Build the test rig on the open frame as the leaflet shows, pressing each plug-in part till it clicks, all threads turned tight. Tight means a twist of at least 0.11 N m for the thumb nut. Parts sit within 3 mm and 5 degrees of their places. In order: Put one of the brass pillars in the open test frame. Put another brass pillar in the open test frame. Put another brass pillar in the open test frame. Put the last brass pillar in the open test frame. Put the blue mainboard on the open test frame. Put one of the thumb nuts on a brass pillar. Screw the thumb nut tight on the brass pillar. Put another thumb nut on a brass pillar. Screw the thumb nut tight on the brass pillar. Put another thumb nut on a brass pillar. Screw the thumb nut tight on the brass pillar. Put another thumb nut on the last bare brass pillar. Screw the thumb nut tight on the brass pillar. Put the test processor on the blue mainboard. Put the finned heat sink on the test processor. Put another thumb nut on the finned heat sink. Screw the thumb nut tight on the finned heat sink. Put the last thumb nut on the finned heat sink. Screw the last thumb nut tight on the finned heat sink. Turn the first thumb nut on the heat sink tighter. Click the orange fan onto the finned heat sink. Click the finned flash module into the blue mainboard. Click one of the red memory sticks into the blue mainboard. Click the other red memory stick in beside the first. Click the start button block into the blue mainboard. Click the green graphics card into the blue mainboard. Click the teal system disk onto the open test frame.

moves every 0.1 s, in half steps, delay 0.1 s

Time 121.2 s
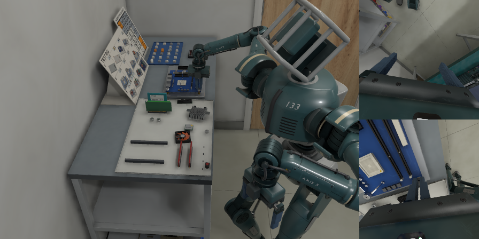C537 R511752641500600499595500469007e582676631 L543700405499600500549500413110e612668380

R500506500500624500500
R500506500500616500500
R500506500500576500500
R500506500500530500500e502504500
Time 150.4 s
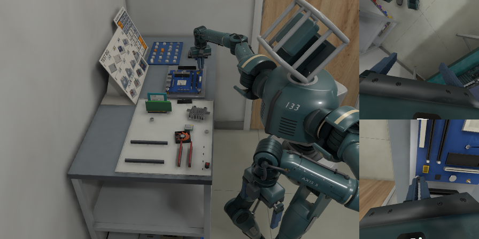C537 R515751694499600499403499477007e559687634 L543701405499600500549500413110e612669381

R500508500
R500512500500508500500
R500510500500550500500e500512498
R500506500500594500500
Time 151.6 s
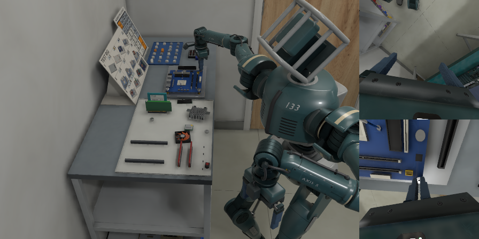C537 R515752694499600499488501599007e559688634 L543701405499600500549500413110e612669381

R498506500500624500500
R500506500500624500500e502506500
R500506500500624500500
R498506500500624500500
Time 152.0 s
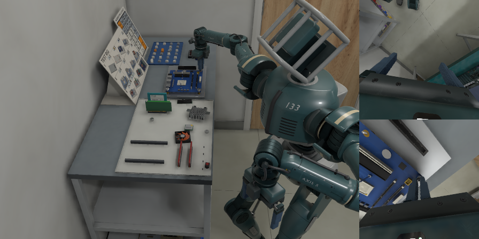C537 R515753693499600499570501571007e559688634 L543701405499600500549500413110e612669381

R500506502500626500500
R500506502500624500500
R500506502500624500500e500506500
R500506502500624500500
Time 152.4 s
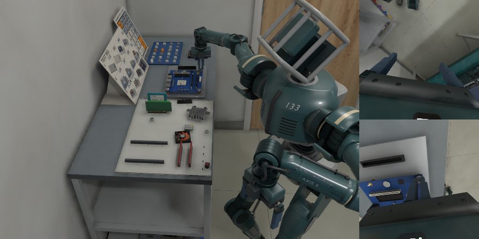C537 R515753693499600499600501500007e559687634 L543701405499600500549500413110e612669381

R500506502500624500500
R500506502500624500500
R500506502500624500500
R500506500500624500500e500504502
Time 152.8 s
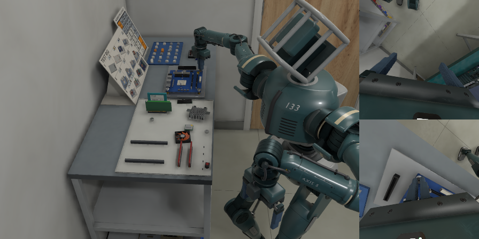C537 R515753693499600499563500422007e559687634 L543701405499600500549500413110e612669381

R500506500500624498500
R500506500500618500500
R500506500500576500500
hold
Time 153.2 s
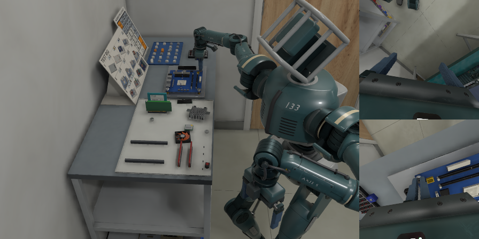C537 R515753694499600499479499402007e559687634 L543701405499600500549500413110e612669381

hold
hold
R500500500
R500496500500492500500
R500496500500452500500
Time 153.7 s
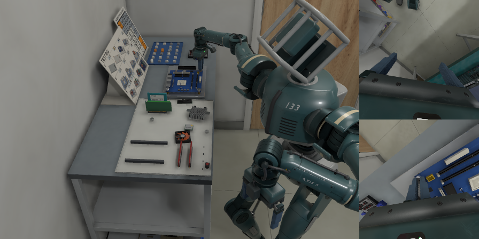C537 R515753694499600499458499409007e559686634 L543701405499600500549500413110e612669381

R502496500500406500500
R500498500500382500500e500504500
R500500500500378500500
R500502500500378500500
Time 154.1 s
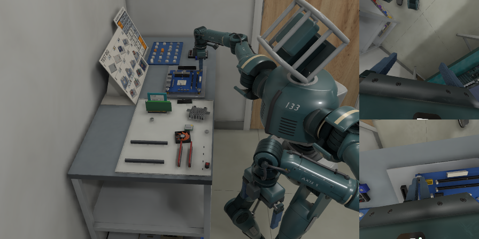C537 R515752693499600499513499401007e559686634 L543701405499600500549500413110e612669381

R500500502500378500500e496504500
R500500500500376500500
R500500500500376500500
R500500500500378500500
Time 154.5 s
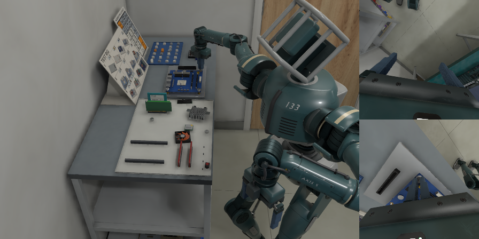C537 R515752694499600499586500448007e559687634 L543701405499600500549500413110e612669380

R500500500500378500500e500506500
R500500500500378500500
R500500500500378500500
R500500500500376500500
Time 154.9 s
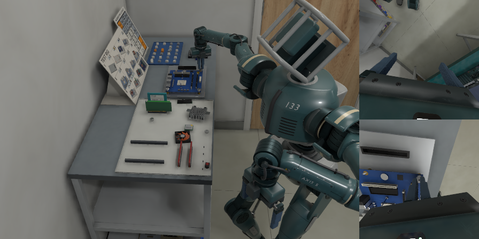C537 R515752694499600499594501535007e559687634 L543701405499600500549500413110e612668380

R500500500500376500500
R500500500500378500500e502508500
R500500500500378500500
R500502500498378500500
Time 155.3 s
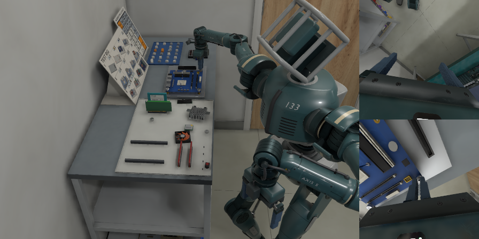C537 R515752694499600499531501595007e559687634 L543701405499600500549500413110e612668380

R500502500500378500500
R500500500500376500500
R502500500500376500500e500504502
R500500500498378500500
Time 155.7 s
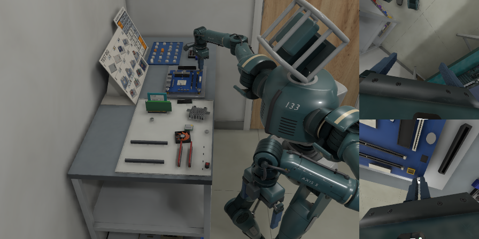C537 R515752694499600499445500584007e559687634 L543701405499600500549500413110e612668380

R500500500498378500500
R500500500500376500500
R500500500500384500500e500504500
R500506500500426500500
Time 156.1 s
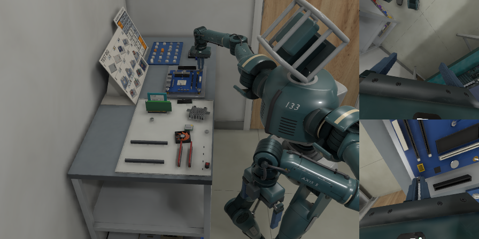C537 R515752694499600499400499509007e559687634 L543701405499600500549500413110e612668380

R500510500500480500500
R500508500500546500500
R500508500500596500500
R500508500500620500500
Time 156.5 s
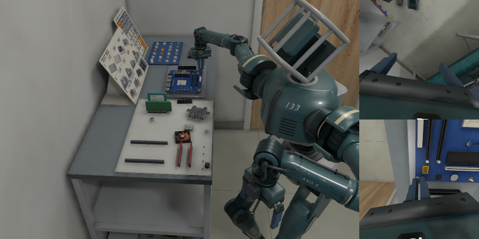C537 R515753694499600499400499490007e559688633 L543701405499600500549500413110e612669381

R500508500500626500500e502506500
R500508500500626500500e502508500
R500508500498626500500e496506500
R500508500498624500500e498502498
